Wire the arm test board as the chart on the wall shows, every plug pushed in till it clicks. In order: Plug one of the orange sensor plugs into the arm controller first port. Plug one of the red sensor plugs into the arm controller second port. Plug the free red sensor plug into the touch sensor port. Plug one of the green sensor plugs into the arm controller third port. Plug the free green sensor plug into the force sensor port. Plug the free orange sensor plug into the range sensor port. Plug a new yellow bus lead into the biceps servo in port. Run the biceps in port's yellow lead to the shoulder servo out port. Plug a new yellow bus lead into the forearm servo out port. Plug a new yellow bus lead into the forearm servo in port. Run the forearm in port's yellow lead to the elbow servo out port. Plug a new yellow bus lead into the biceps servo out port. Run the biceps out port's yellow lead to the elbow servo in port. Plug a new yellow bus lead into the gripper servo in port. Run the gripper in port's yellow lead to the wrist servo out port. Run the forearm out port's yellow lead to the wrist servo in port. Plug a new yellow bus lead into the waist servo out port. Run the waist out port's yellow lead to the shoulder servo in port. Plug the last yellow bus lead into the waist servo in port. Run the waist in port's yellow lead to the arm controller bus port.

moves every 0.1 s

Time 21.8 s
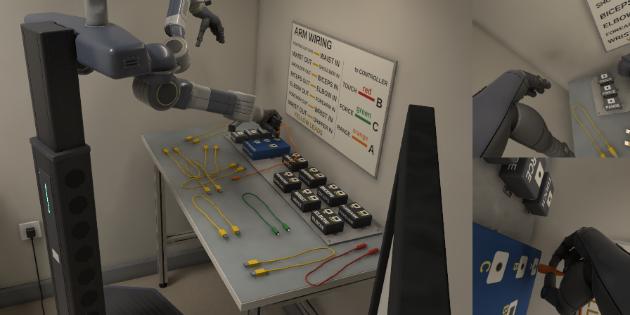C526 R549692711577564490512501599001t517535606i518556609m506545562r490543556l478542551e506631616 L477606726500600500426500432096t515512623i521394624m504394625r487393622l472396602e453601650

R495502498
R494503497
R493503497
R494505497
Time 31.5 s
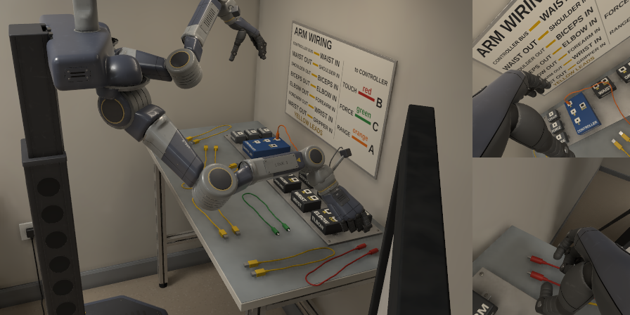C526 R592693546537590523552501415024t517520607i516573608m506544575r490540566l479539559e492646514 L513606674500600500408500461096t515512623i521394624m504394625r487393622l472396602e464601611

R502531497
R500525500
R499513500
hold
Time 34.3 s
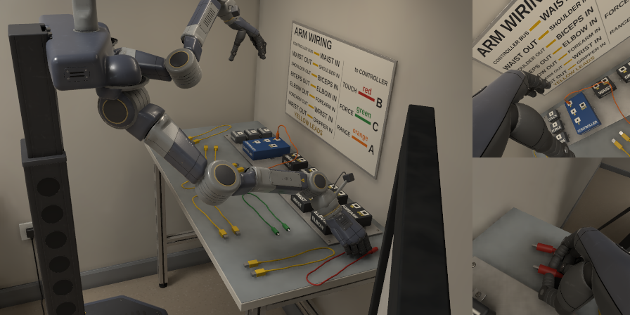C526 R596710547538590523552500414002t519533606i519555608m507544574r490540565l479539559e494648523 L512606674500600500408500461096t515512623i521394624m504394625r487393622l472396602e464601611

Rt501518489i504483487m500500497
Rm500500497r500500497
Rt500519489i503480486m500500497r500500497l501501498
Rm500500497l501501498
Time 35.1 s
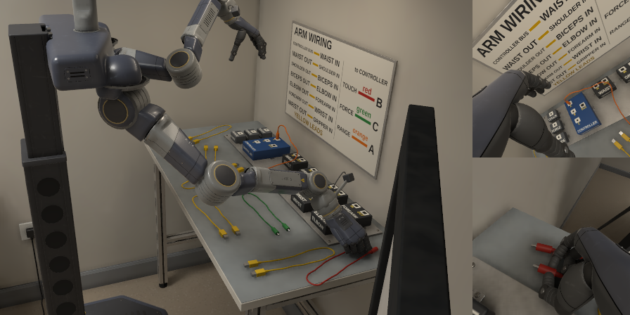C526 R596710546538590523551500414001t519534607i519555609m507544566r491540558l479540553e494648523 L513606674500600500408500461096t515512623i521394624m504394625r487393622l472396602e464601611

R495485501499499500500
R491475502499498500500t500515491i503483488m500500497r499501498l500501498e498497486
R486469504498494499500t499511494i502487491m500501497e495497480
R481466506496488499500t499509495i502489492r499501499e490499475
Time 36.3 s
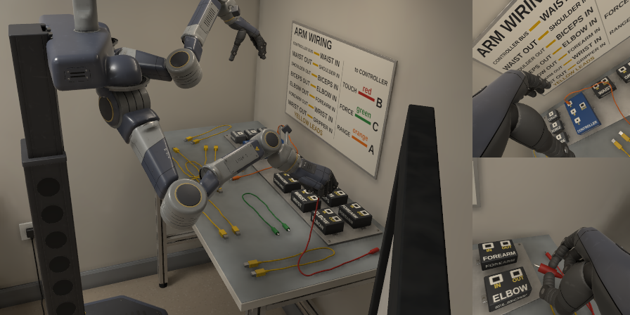C526 R565670557532591527592477469001t519534607i519555609m507545563r490543556l478542550e476646493 L512606674500600500408500461096t515512623i521394624m504394625r487393622l472396602e464601611

R465469512495478494500
R465470512496478494500e484482476
R465470512497478494500e484478475
R465469512497478493500e484477477
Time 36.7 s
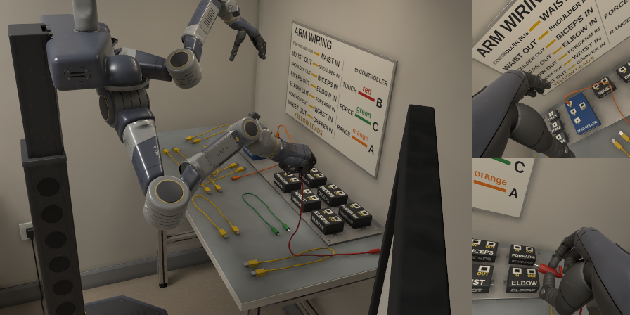C526 R550657562531590531594467502001t519534607i519555609m507545563r490543556l478542550e468639482 L512606674500600500408500461096t515512623i521394624m504394625r487393622l472396602e464601611

R465469511498478493500e483475479
R465469511499478493500e482471479
R465469512500478493500e482466480
R466468512500478493500
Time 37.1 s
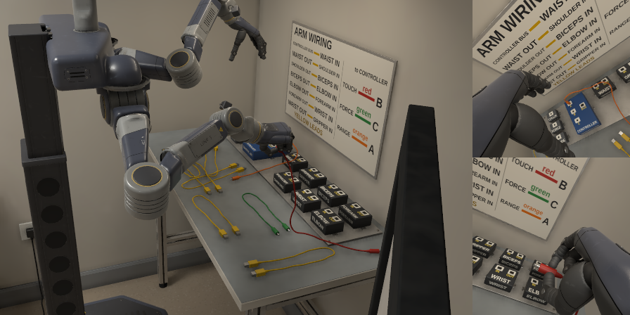C526 R535644568529587539584457532001t519534607i519555609m507545563r490543556l478542550e459627473 L512606674500600500408500461096t515512623i521394624m504394625r487393622l472396602e464601611

R467468511501478492500
R467468510502478492500
R467466510503479493500e482478493
R469465510504480493500e486509497
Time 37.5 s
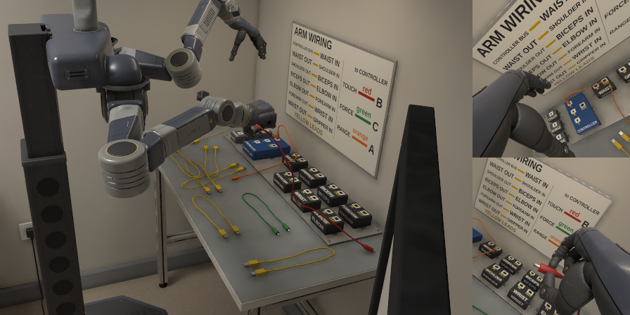C526 R521630573525583550565448555001t518534607i519555609m507545563r490543556l478542550e450611467 L512606674500600500408500461096t515512623i521394624m504394625r487393622l472396602e464601611

R469465511505479492500e494530503
R470465510507479491500e500541508
R471465509509479491500e505542511
R472464508511480492500
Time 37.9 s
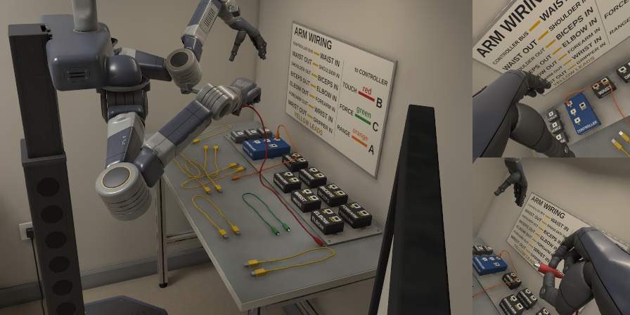C526 R508614577518574565537434565001t518534607i519555609m507545563r490543556l478542550e449626470 L512606674500600500408500461096t515512623i521394624m504394625r487393622l472396602e464601611

R474463508511480493500
R475462508510480494500
R477459508508481496500e531502511
R479457508504481498500e537483508
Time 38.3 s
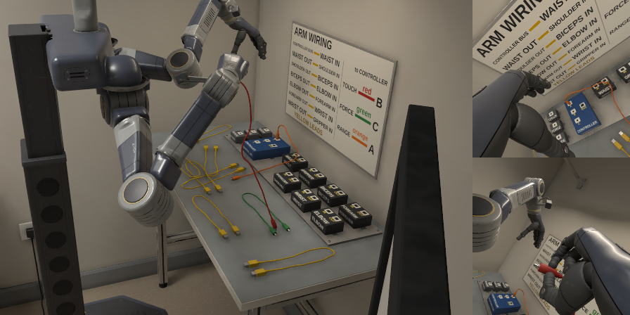C526 R497597581503564576513424564001t518534607i519555609m507545563r490543556l478542550e459634475 L513606674500600500408500461096t515512623i521394624m504394625r487393622l472396602e464601611

R482456508501482499500e540474508
R485457507501484499500
R488460505501487499500e537482517
R491464504500489499500t502517491e535486520
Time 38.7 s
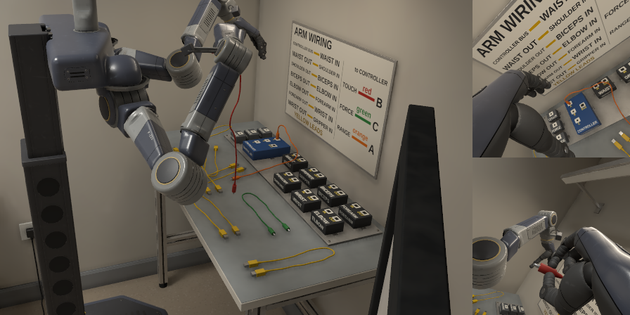C526 R491579583487564576497424564001t518534607i519555609m507545563r490543556l478542550e475623480 L512606674500600500408500461096t515512623i521394624m504394625r487393622l472396602e464601611

R494469503500491500500t501512494i503485489m500500499r500501499e530489520
R497474502501493500500t500507496i502489492e523490517
R498482501501496499500e514492511
R498491500i501489492 L498499500
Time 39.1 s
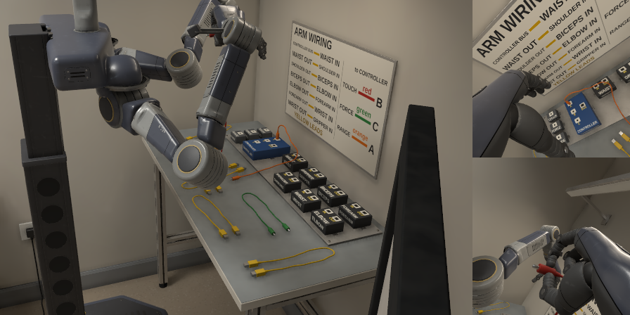C526 R490569584481564574490423563002t518533607i523555609m507545562r490543555l478542550e486618487 L513606674500600500408500461096t515512623i521394624m504394625r487393622l472396602e464601611

R498497500500500500500t501508496
hold
hold
hold
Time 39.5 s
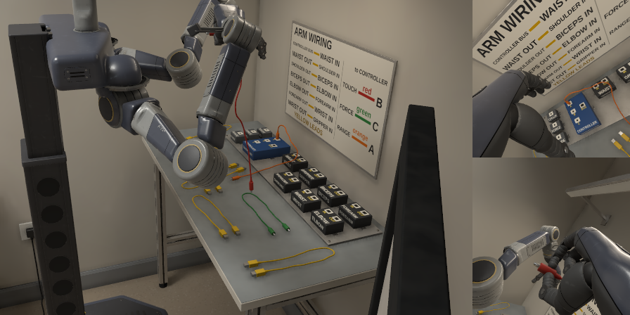C526 R490569584480564574491423563002t519533607i519555609m507545562r490543555l478542550e486617487 L512606674500600500408500461096t515512623i521394624m504394625r487393622l472396602e464601611

hold
R498501501
hold
R498500501
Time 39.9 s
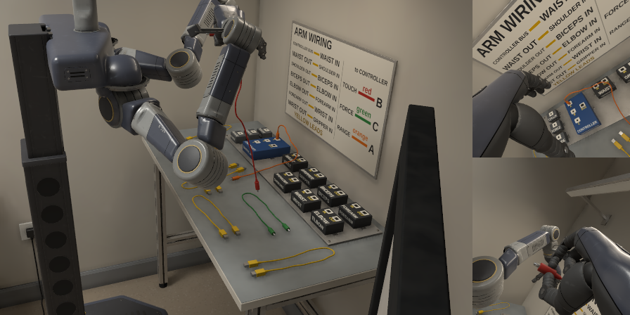C526 R490569584480564574491423563002t519533607i519555609m507545562r490543555l478542550e486618487 L512606674500600500408500461096t515512623i521394624m504394625r487393622l472396602e464601611

hold
hold
hold
hold
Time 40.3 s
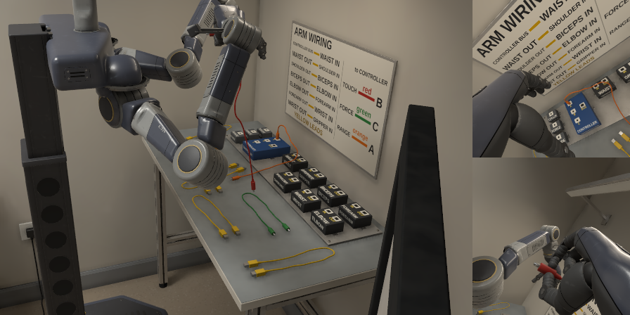C526 R490569584480564574491423563002t519533607i519555609m507545562r490543555l478542550e486618487 L512606674500600500408500461096t515512623i521394624m504394625r487393622l472396602e464601611

hold
hold
hold
hold
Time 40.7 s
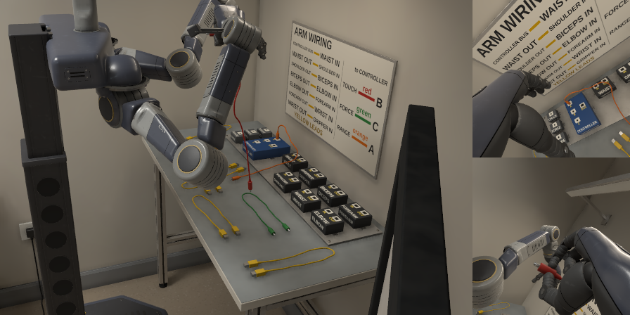C526 R490569584480564574491423563002t519533607i519555609m507545562r490543555l478542550e486618487 L512606674500600500408500461096t515512623i521394624m504394625r487393622l472396602e464601611

hold
hold
hold
hold
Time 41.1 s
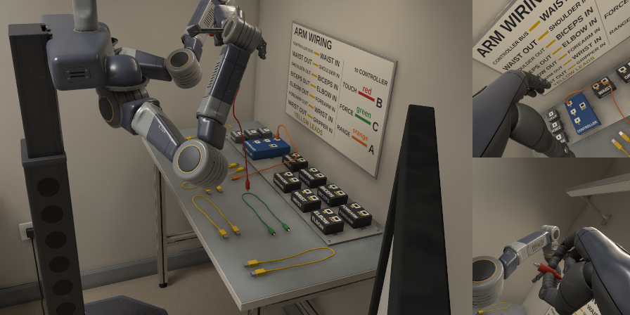C526 R490569584480564574491423563002t519533607i519555609m507545562r490543555l478542550e486618487 L512606674500600500408500461096t515512623i521394624m504394625r487393622l472396602e464601611

hold
hold
hold
hold
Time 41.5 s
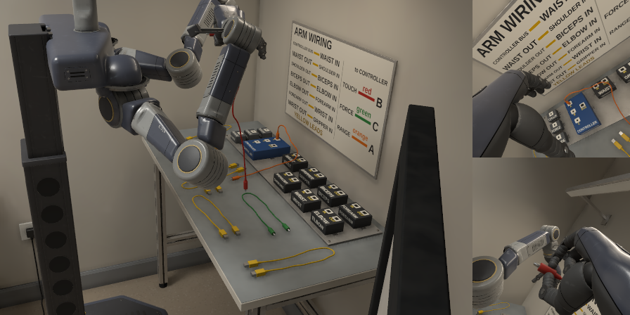C526 R490569584480564574491423563002t519533607i519555609m507545562r490543555l478542550e486618487 L512606674500600500408500461096t515512623i521394624m504394625r487393622l472396602e464601611

hold
hold
hold
hold
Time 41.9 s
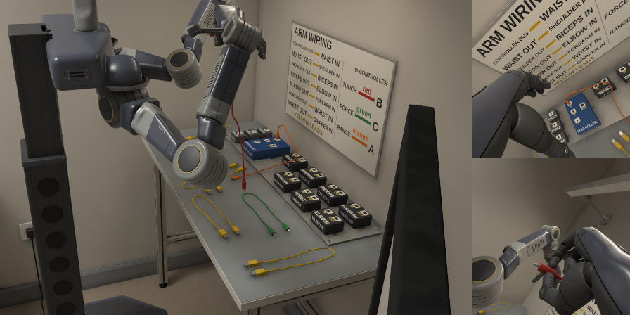C526 R490569584480564574491423563002t519533607i519555609m507545562r490543555l478542550e486618487 L512606674500600500408500461096t515512623i521394624m504394625r487393622l472396602e464601611

hold
hold
hold
hold
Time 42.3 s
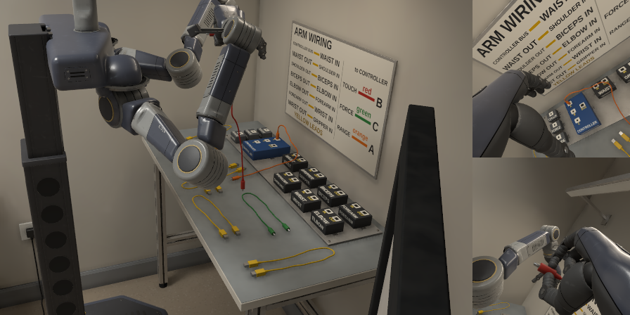C526 R490569584480564574491423563002t519533607i519555609m507545562r490543555l478542550e486618487 L512606674500600500408500461096t515512623i521394624m504394625r487393622l472396602e464601611

hold
hold
hold
hold
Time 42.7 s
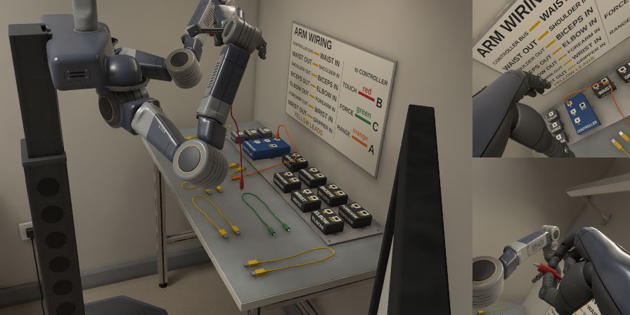C526 R490569584480564574491423563002t519533607i519555609m507545562r490543555l478542550e486618487 L512606674500600500408500461096t515512623i521394624m504394625r487393622l472396602e464601611

hold
hold
hold
hold
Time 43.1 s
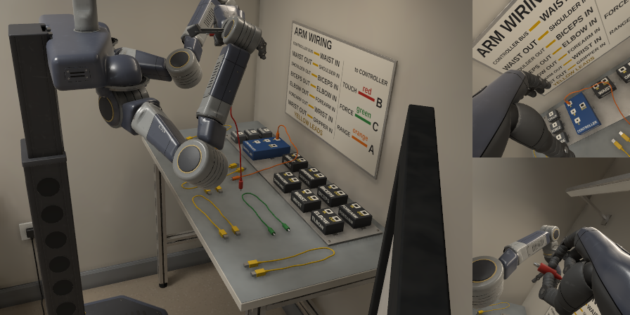C526 R490569584480564574491423563002t519533607i519555609m507545562r490543555l478542550e486618487 L512606674500600500408500461096t515512623i521394624m504394625r487393622l472396602e464601611

hold
B500502500
B503510500
B506523499
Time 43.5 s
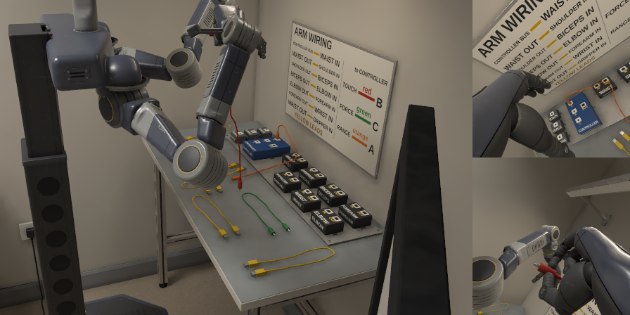C526 R489569585481563575491423563002t519533607i519555609m507545562r490543555l478542550e485618489 L512606675500600501408500461096t515512623i521394624m504394625r487393622l472396602e464601613

B510537498
B512548498
B514554499
B514555499
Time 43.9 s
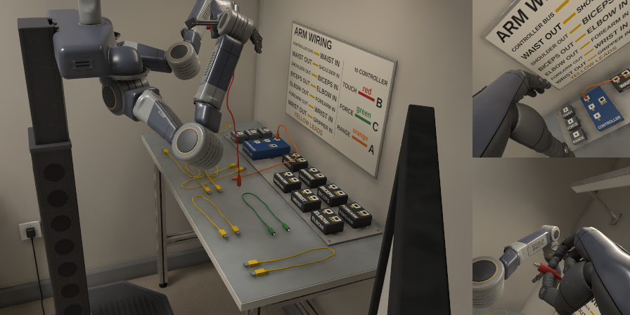C526 R486569610481564574491424564002t519533607i519555609m507545562r490543555l478542550e482617508 L509607700500600500408500461096t515512623i521394624m504394625r487393622l472396602e461601633

B514553498
B512547498
B509536499
R499500497 B506523499
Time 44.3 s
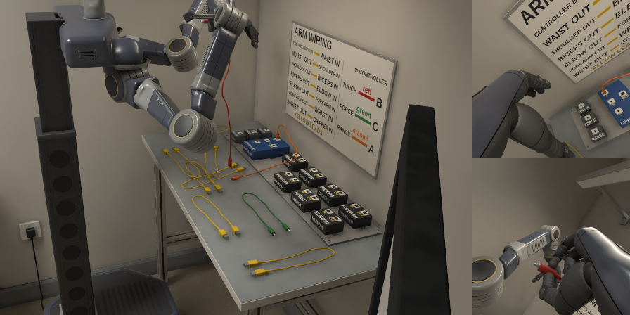C526 R483569629481564574491424564002t519533607i519555609m507545562r490543555l478542550e478618529 L507607718500600500408500462096t515512623i521394624m504394625r487393622l472396602e458601653

B503510500
hold
hold
hold
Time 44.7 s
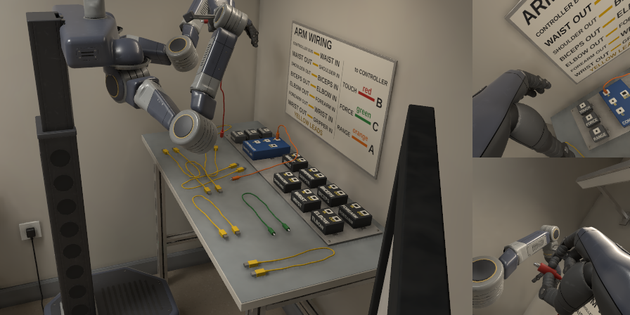C526 R483570627481564575491423563002t519533607i519555609m507545562r490543555l478542550e478618531 L507606717500600500407500462096t515512623i521394624m504394625r487393622l472396602e458601656

hold
hold
hold
hold
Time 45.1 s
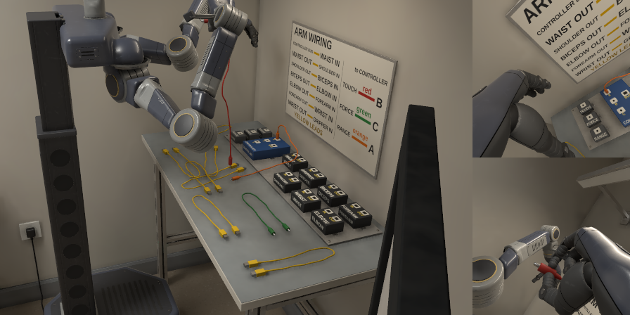C526 R483570629481564574491423564002t519533607i519555609m507545562r490543555l478542550e478618531 L507607719500600500408500462096t515512623i521394624m504394625r487393622l472396602e458601656

hold
hold
hold
L498500502
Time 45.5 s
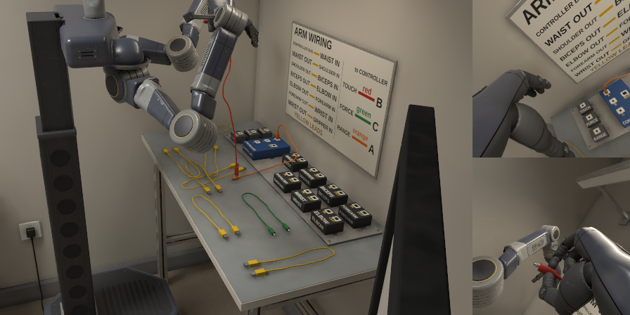C526 R483570628481564575491423563002t519533607i519555609m507545562r490543555l478542550e478618531 L507606718500600500408500462096t515512623i521394624m504394625r487393622l472396602e458601656

hold
hold
hold
R498508501
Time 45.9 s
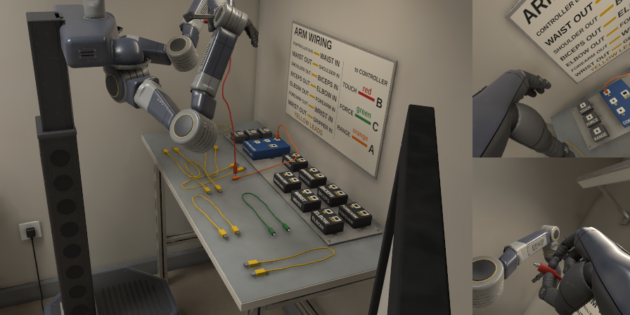C526 R483570629481564575491423564002t519533607i519555609m507545562r490543555l478542550e478618531 L507606718500600500408500462096t515512623i521394624m504394625r487393622l472396602e458601656

R498518502500500499500
R499526502500500498500
R500533504500500497500e491527502
R501541507500500497500e487532502
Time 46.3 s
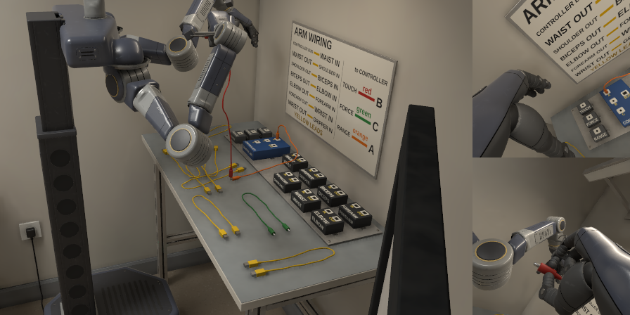C526 R484583630483564575489423563002t519533607i519555609m507545562r490543555l478542550e475628532 L507606718500600500408500462096t515512623i521394624m504394625r487393622l472396602e458601656

R502547510500500496500t501509496i502489492m500500501r500500501l500500501e486536506
R504550514499500494500e488534510
R506551519497501493500t501511495i502487491e491528512
R508550524492500491500t501513493i502485489e500512509
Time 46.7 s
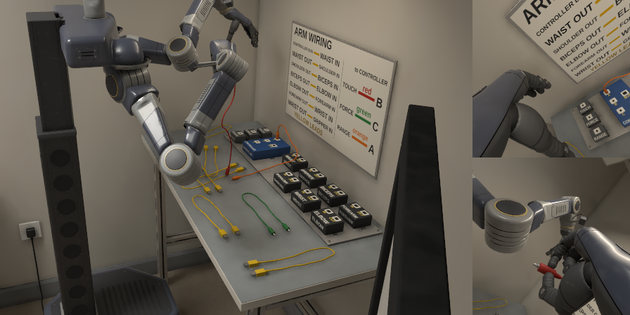C526 R487606637489567573483426565002t519533607i520555609m507545563r490543556l478542551e470643536 L507606718500600500408500462096t515512623i521394624m504394625r487393622l472396602e458601656

R509547527487500488500t502515492i503484487e510497507
R510545529486500486500t502517491i503482486e516492509
R512543531487499485500t502519489i504481484e520490513
R514541534490498485500i505481485e521492517
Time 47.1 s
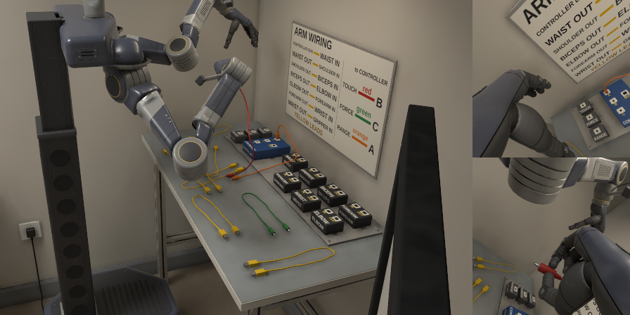C526 R493627649503581558468446578002t519533607i519555608m507545563r490543556l478542551e476641540 L507606718500600500408500462096t515512623i521394624m504394625r487393622l472396602e458601656

R515540536492498485500e520497521
R517539537494498485500e519499524
R518537538495497484500e518500527
R518536539496496484500e517500529
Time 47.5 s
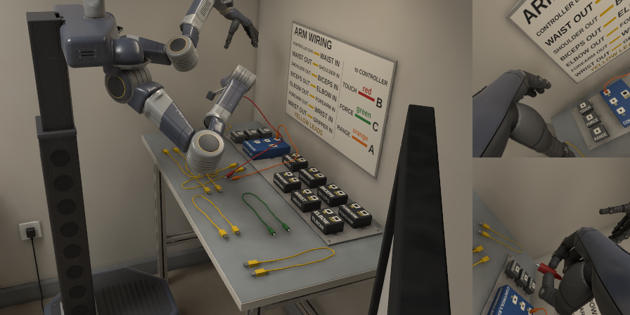C526 R502645665519584551454462580002t519533607i519555608m507545563r490543556l478542551e484640551 L507606718500600500408500462096t515512623i521394624m504394625r487393622l472396602e458601656

R519535540497496484500e516500531
R521534540498496483500e514501533
R522533540498495483500e512502535
R523532539499495484500e510503537
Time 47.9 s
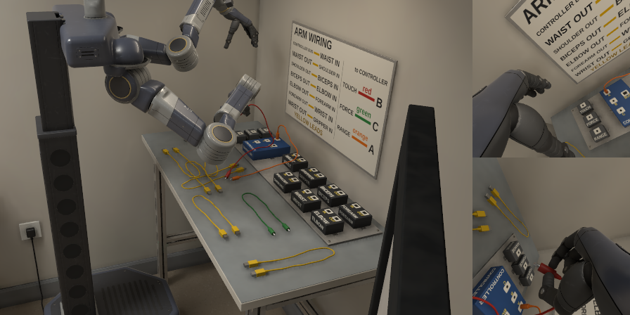C526 R513660683535579549440479577002t519533607i519555608m507545563r490543556l478542551e491640565 L507606718500600500408500462096t515512623i521394624m504394625r487393622l472396602e458601656

R525532539500494484500e507504537
R526532538500494484500
R527531536501494485500
R526528531502495487500
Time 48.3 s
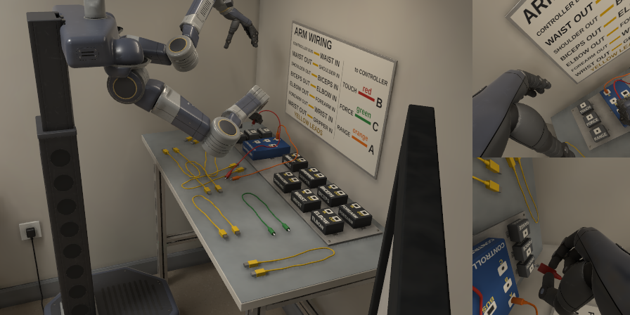C526 R525675699547570553429494571002t519533607i519555608m507545563r490543556l478542551e493643582 L507606718500600500408500462096t515512623i521394624m504394625r487393622l472396602e458601656

R524527526501495489500
R523524521501497492500
R521520517501498495500
R517516512
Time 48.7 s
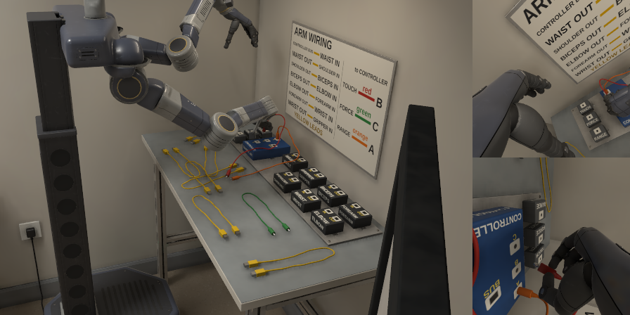C526 R535685708551565556425501567002t519533607i519555608m507545563r490543556l478542551e491645596 L507606718500600500408500462096t515512623i521394624m504394625r487393622l472396602e458601656

R513513508501500499500
R507507504t502517491i505482486
Rt501512494i503486490m500501499r499500499l500500499
Rt501508497i503490493
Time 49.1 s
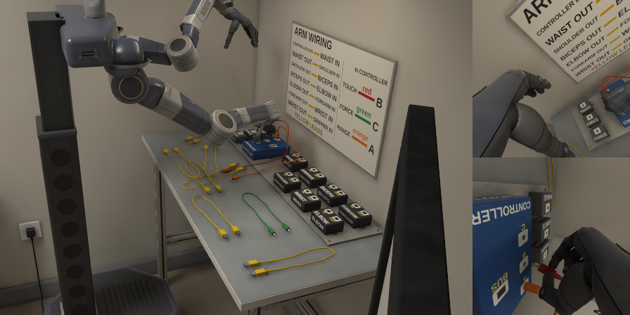C526 R538688709552564557426501567002t519533607i519555608m507545562r490543556l478542551e490644602 L507607718500600500408500462096t515512623i521394624m504394625r487393622l472396602e458601656

hold
Rt501508496l501500500
Rm500499500
R498499499
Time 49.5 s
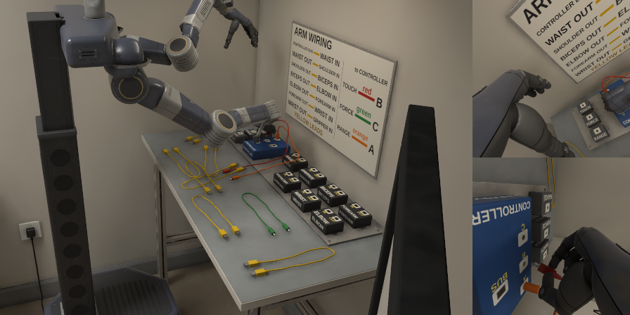C526 R538688709552564557426501567002t520533607i519555608m507545562r489543555l478542550e490644602 L507606718500600500408500462096t515512623i521394624m504394625r487393622l472396602e458601656

R498498498
hold
R499499499
hold
hold
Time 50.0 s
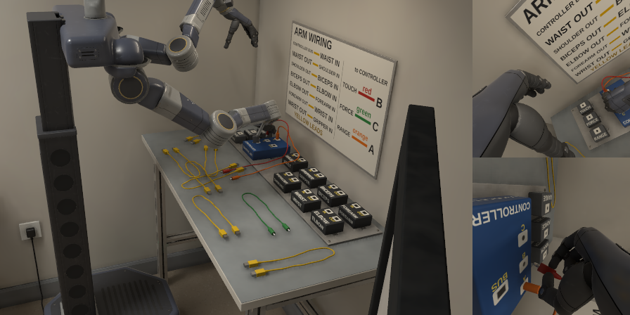C526 R538688709552564557426501567002t520533607i519555608m507545562r489543555l478542550e490645601 L507606718500600500408500462096t515512623i521394624m504394625r487393622l472396602e458601656

R502503503
R505506506
R503506505
R500504502
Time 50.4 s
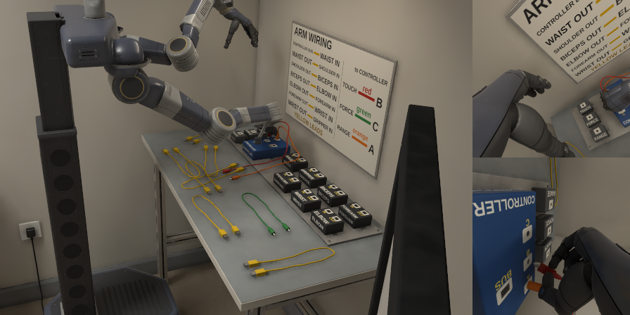C526 R540691711552564557426501567002t520533607i519555608m507545562r489543555l478542550e489644605 L507607719500600500408500462096t515512623i521394624m504394625r487393622l472396602e458601656

R499504500500501499500
R499504499
R498504498
R497504498
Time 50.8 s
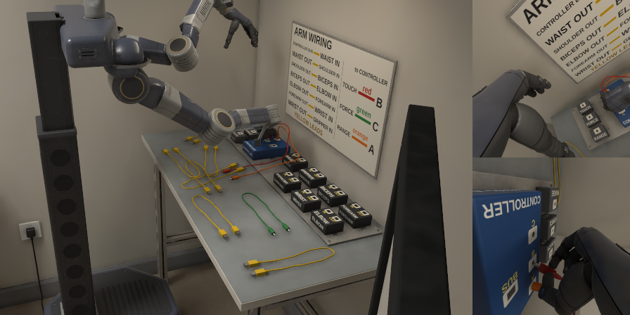C526 R540692711553564556426501568002t520533607i519555608m507545562r489543555l478542550e488645606 L507606718500600500408500462096t515512623i521394624m504394625r487393622l472396602e458601656

R495503496t500509496i503489492m500500501e502499496
R494503493t500511495i503487491e502501493
R493503492t501513494i503485489
R493502493t502515492i504484488
